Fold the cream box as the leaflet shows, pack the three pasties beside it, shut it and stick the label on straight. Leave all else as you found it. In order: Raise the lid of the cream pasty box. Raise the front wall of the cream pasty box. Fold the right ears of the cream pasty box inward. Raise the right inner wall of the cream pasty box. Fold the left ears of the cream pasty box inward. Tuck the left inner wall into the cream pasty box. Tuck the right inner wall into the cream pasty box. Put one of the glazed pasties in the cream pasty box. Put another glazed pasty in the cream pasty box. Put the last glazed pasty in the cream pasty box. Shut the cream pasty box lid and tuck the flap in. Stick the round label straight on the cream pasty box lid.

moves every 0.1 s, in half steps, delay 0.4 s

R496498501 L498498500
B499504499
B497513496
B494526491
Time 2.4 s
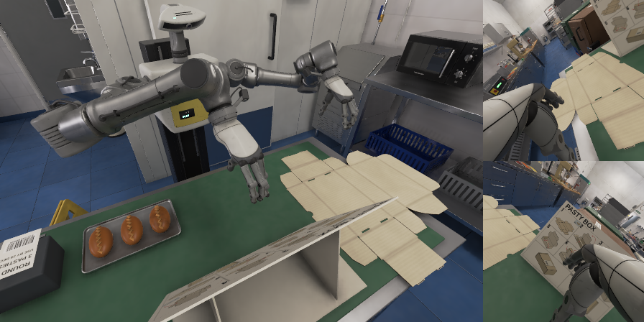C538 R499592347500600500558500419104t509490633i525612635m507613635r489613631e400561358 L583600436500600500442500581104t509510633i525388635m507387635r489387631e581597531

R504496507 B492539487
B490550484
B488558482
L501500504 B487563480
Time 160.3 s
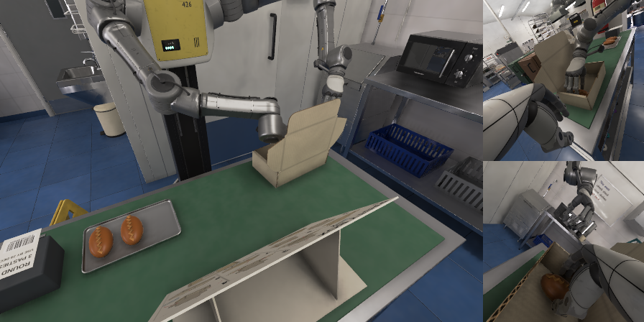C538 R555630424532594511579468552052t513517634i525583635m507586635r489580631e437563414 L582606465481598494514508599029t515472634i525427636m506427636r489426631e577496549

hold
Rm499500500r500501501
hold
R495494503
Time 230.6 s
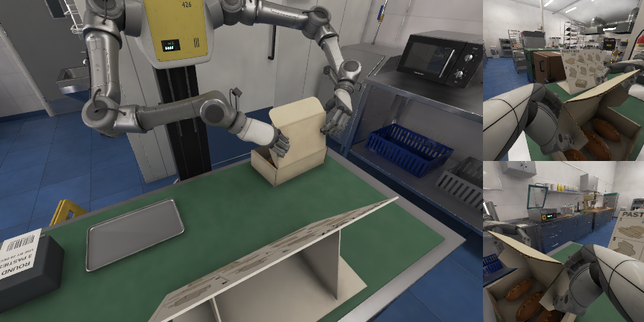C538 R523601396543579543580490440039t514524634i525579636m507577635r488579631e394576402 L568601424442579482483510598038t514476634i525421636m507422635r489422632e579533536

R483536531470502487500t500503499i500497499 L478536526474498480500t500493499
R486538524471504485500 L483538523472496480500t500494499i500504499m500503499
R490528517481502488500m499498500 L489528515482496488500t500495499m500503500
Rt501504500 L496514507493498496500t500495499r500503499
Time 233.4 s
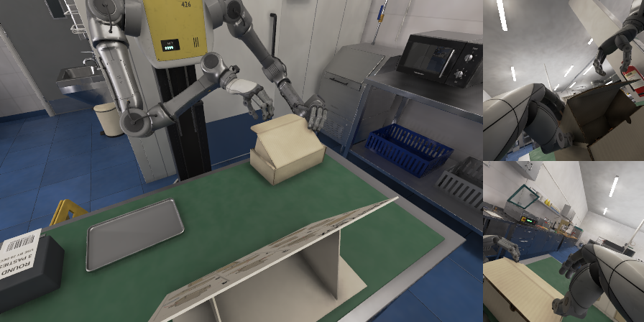C538 R517587424541589482563458435049t513518634i525583636m506584635r488583631e402596427 L563612437466551421494583555034t515473634i525421635m506424635r489427631e540590562

R505536505e509476471
R499538496e497484472
R502538491e496492483
R506536484500500500500e496496493
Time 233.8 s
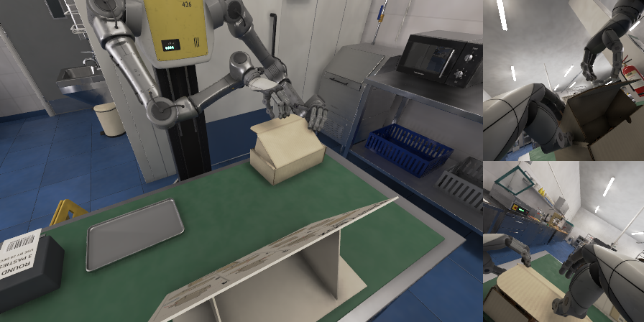C538 R531593433531590471558458430049t513518634i525583636m506584635r488583631e424590432 L563612437466551421494583555033t515472634i525421635m506424635r489427631e540590562

R509534479t500501501
R512530474
R512526474
R508524482t501504500 Li500499500m500498500r500495500
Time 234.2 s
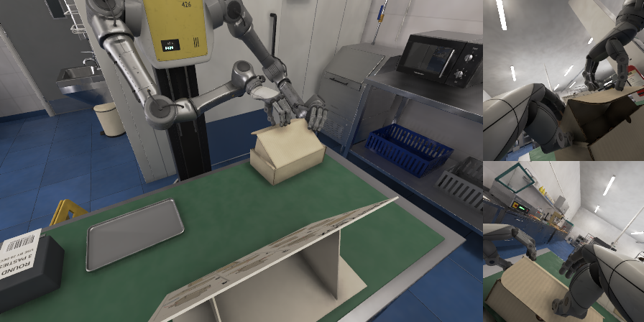C538 R532600432531590471558458430050t513518634i525583636m506584635r488583631e424586427 L563612437466551421494583556032t515472634i525423635m506425635r489427631e540590562

R501524489 Li500499500m500499500r500496500
R498524499500500500500t501506499 Lt499506501i500498500m500498500r500495500
R496524501503500503500 Lt499507501
R498522499513500511500t501506500 Lr500499500
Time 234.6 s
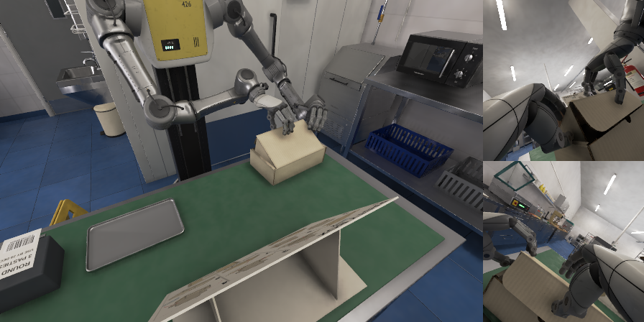C538 R535606427531591471558458430052t513515635i525583636m506584635r488583631e424586427 L563612437467551421494583556031t515472633i525424635m506425635r489427631e540590562

R501520496519500516500e512492499 Lt499508501
R501512496516500513500t501506500 Lt498509501
Rm500498501
R498502499t501507499i500500499 Lt498510501
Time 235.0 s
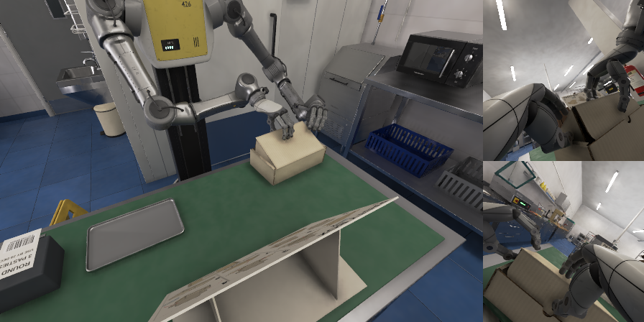C538 R535611427529592473558461429051t513517634i525583636m506584635r488583631e423587428 L563612437467551421494583556033t515472634i525422635m506422635r489422632e540590562

Rt501508499 Lt498511501
R498504499 L499502502
Rm500498501 L511496510t498512501
Rt501508499i500500501 L521490519t498512501
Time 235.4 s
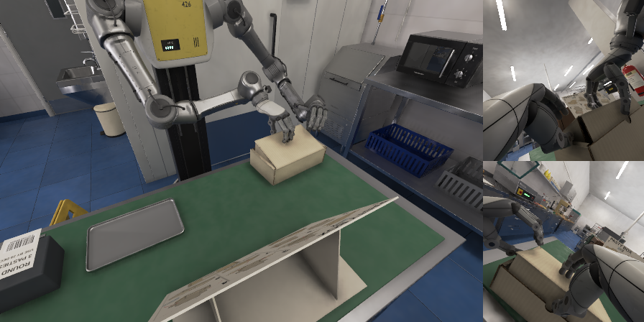C538 R535613427523595480561470426051t513517634i525583636m507584635r488583631e425586427 L563612437467551421494583556034t515473634i525422635m506422635r489422632e541590562

L529486524504500501500
R496504501500500500500 L531482523508500500500t500502500
R490504509495500495500m500498501 L534476520516502498500t501494500
R486504518489500490500 L536476520524502496500t501492499
R483502523487500489500t501506499m500495499 L536474520530502496500
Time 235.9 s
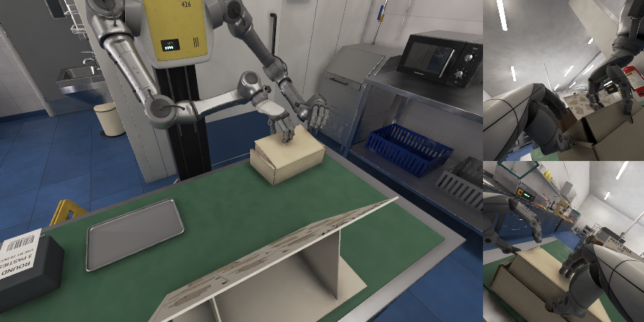C538 R535613427523595480561470426050t513517634i525583635m507584635r488583631e425586427 L566611439466551421494583556042t513481634i525422635m506422635r489422632e542589563

R482502525489498490500 L534472520534502495500
R483508523492498494500t499497500m500494498 L534472518534502495500t500499500
R487516520497500497500t499494501i500499499 L531476517530502496500
R490520517t499494501 L517484510518502499500
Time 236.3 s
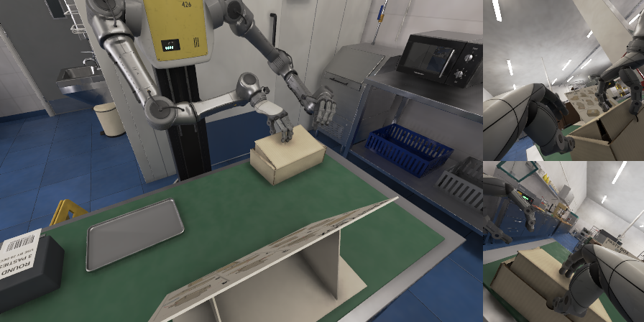C538 R534613429526594476559465427047t514522634i525583636m507586637r488583631e423588428 L573608443466559427495577564041t514479634i525422635m506422635r489422632e549580567

R489520515 L505492505
R487516516i500501500m499496499 L499498502502500500500
R486516518
R488518518e497504505 L496498501
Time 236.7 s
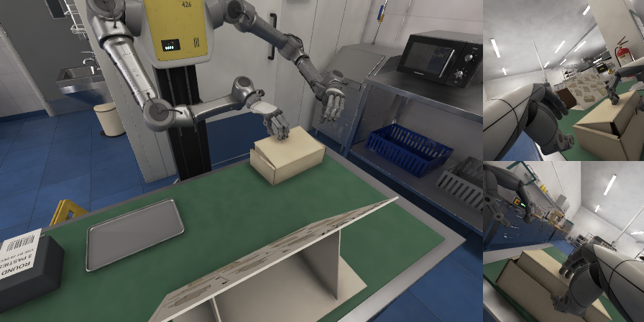C538 R532615433531590470558457430045t514522633i525583636m507583635r488583631e421590430 L580604447467575443498560580038t514476634i525422635m506422635r489422632e561561570

R491518513m500497500
R495510505
R497504503
hold
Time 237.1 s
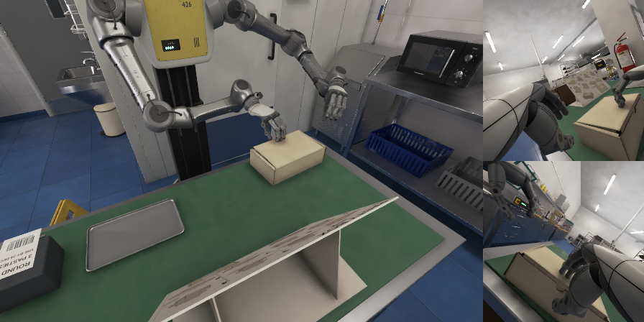C538 R530618435531590470557458430048t513519634i525583635m506582635r488583631e419592432 L582603448467577446498557582038t514476634i525422635m506422635r489422632e563558570

Rm501497500
hold
hold
hold
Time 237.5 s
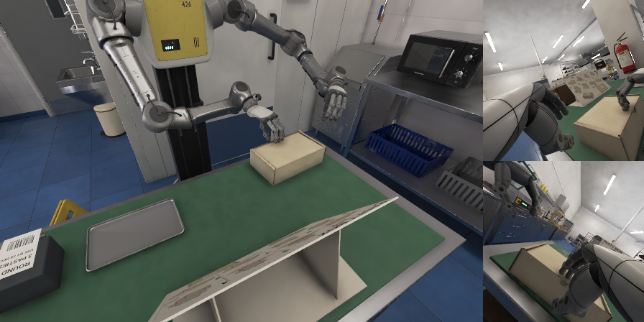C538 R529620437531590470557457430048t513519634i525583635m506583635r488583631e419593432 L581603448467577446498557582038t514476634i525422635m506422635r489422632e563558570

hold
Rm500498500 L498496500
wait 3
Rm501498501
Re495514520
Re489524536
R497496503e488526540 L496498499501502498500t500499500i500501500m500502500r500503500
R485474506m500498500 L488496493507512488500t501496500i500504500m500505500r500506500
R473448507 L480494487512522481500m500505500
R453438493500502500500m499501499 L475492484514528476500t501496500i500504500m500505500r500506500
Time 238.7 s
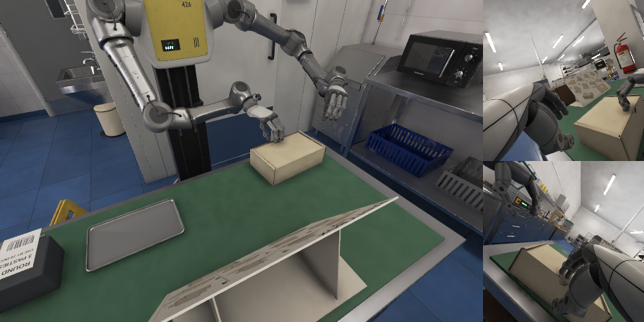C538 R529620437531590470557457430048t513519634i525583635m507583635r488583631e418594434 L581603448467577446498557582038t514476634i525422635m506422635r489422632e563558569

R437442479498504500500m500502500 L475494484516530475500t501497500i500504500m500505500r500506500
R420450463496508499500m500502500e455504470 L475492484516528475500t500497500i500504500m500505500r500506500
R410454453494510500500e445502464 L475492484517528477500t500497500i500504500m500505500r500506500
R406458448494510501500e439500464 L476494486517528477500t501497500i500504500m500505500r500506500
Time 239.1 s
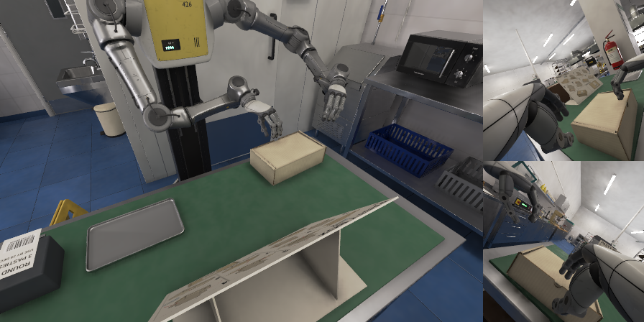C538 R526614438531591471558458430047t513519634i525583635m507581636r488583631e415597438 L579603446469583453512552584030t515473634i525426635m506427635r489428632e566554567

R406460446494510501500e436498467 L476494486516530475500t501496500i500504500m500505500r500506500
R404464446494510501500e429504481 L476494486516528475500i500504500m500505500r500506500
R402468447494510501500 L478494485515526478500t501496500i500504500m500505500r500506500
R400474447496508501500 L485494491511516485500t501496500i500504500m500505500r500505500
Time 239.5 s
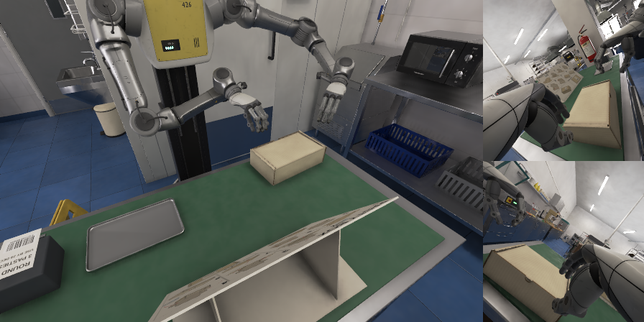C538 R510604430530590467554456428048t513519634i525583635m507583635r488583631e406599433 L575603443476592469537538585021t515469634i525431635m506433635r489435632e573544558

R398478448496508501500e411492475 Li500504500m500505500
R398484448496508501500e404486473 Lt501496500i500505500m500505499
R396488448496506501500e397480477 Lt501496500i500505500
R395492446498506500500e388476481 Li500505500m500502500
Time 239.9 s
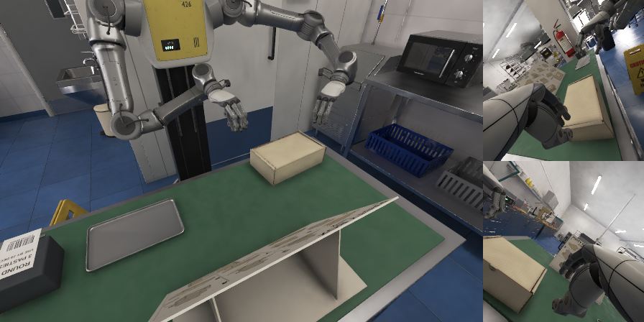C538 R490597419527589462550454427048t513519634i525583635m507583635r488583631e391599428 L571603441487598482557522579011t516465634i525436635m506440636r489443632e577537549

R395494446498506499500e383468487 Lt501496500i500505500
R395494446e380460491
R394494449498504500500e378452498 Lt501497501
R396494450498506500500e379444502 Lt501497501
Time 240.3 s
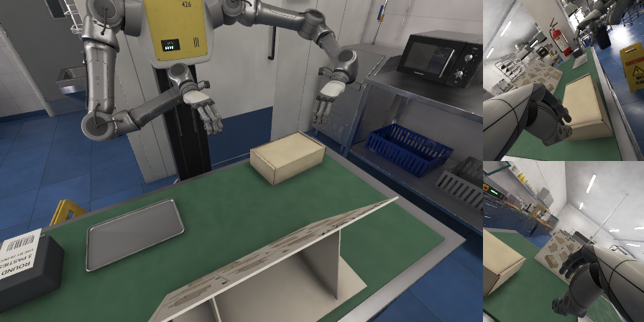C538 R470594408525588460547452426048t513519634i525583635m507583635r488583631e371597423 L571603441488598484558520579001t517460634i525441635m506445635r489445632e577536547

R396494450e378432508 Lt500499499i499502499
R396494450498504499500e380422514 Lt501494497i499504498m500502499
R394494449498506499500e383412520 Lt501489496i498506498m500503499
R394494449e391404526 Lt500495499i500503499m500501499
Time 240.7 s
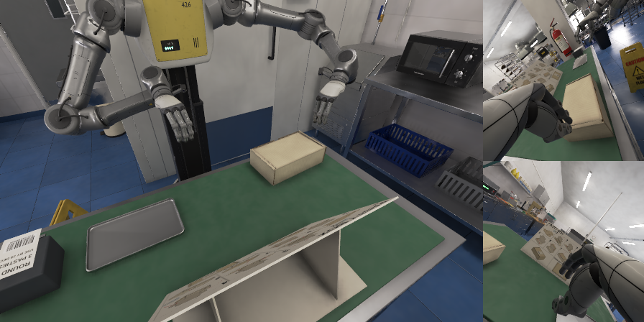C538 R449593397524587458544452425048t513519634i525583635m507583635r488583631e345589422 L571602441488598484558520579000t517457635i525445636m506445635r489445632e577536547

R396494448498506500500e399398526 Li500503499
R396494448 Lt500497499
R396494448498506499500
R396494448e433392538
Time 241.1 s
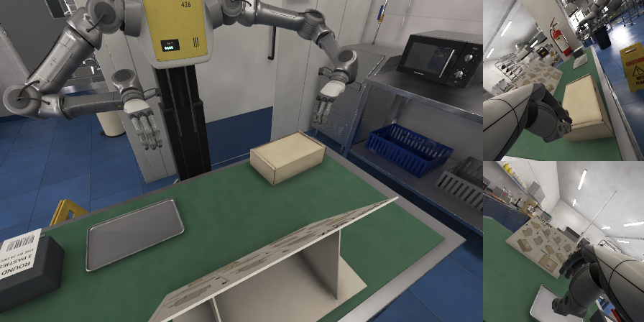C538 R428592386524587456542450424048t513519634i525583635m507583635r488583631e320573425 L571602441488598483558520579000t518455634i525445636m507446635r489445632e577536547

R396494450498506499500e445394535
R396494450e457400534
R398494450498506499500e464414536
R398492448e474424534
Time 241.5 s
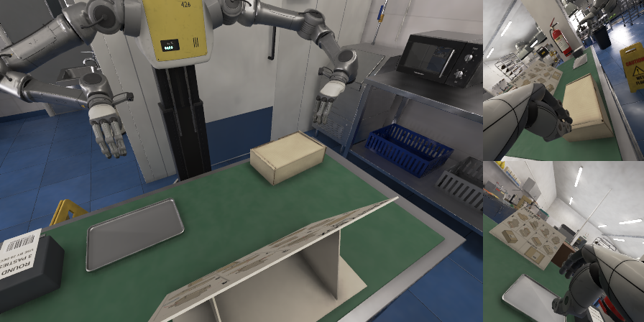C538 R407591376523587455539450423048t513519634i525583635m507583635r488583631e301551431 L571602441488598484558520579000t518456634i526445635m506446635r489445632e577536547

R396494448498506499500e478444537
R396494450498506500500e480468542
R398494450498506500500e481500548
R398494450498506499500e482520552
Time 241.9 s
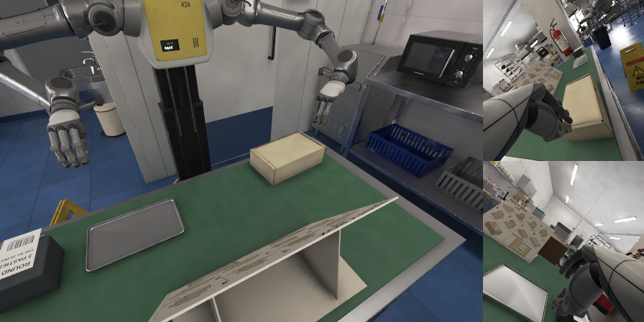C538 R386590365522586454537449422048t513519634i525583635m507583635r488583631e291530439 L571602441488598484558520579000t518456634i526445635m506446635r489445632e577536547

R396492450
R394494451498504500500
R404494454498506500500
R441496472
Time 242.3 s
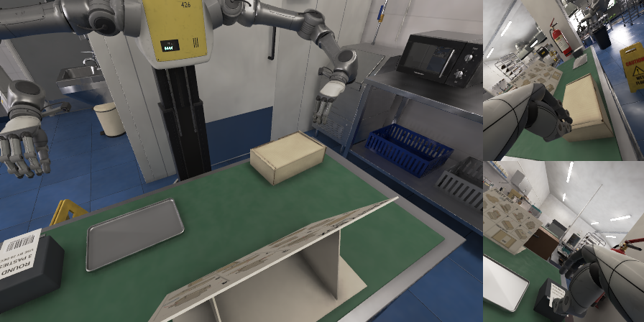C538 R366589354521586453534448421048t513519634i525583635m507583635r488583631e287522448 L571602441488598484558520579000t518456634i526445635m506446635r489445632e577536547

hold
hold
hold
R499498504
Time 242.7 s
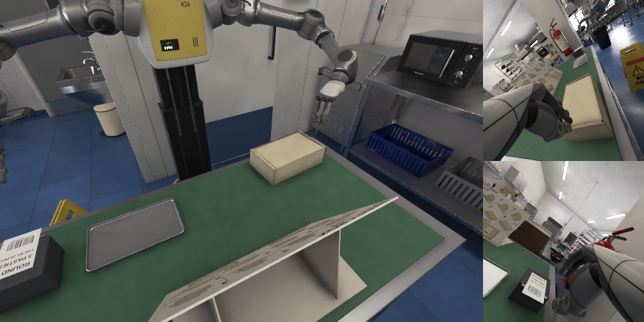C538 R346588344520585451531448421048t513519634i525583635m507583635r488583631e285532458 L571602441488598484558520579000t518456634i526445635m506446635r489445632e577536547

hold
R499498502t500499500i500502501m500499499
Rt499492501i498510502m499486492r500492498
Rt497482501i495519501m499470474r500472484
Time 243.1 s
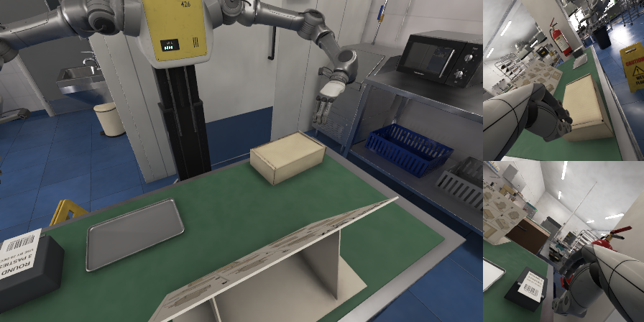C538 R345588344519585451531447421048t513519634i525583635m507583635r488583631e285534459 L571602440488598484558520579000t518456634i526445635m506446635r489445632e577536547

Rt496476499i494521499m500470459r500462462
Rt497479498i494518498m499481458r500471449
Ri495512498m501493473r501489459
Ri497505499r501498483
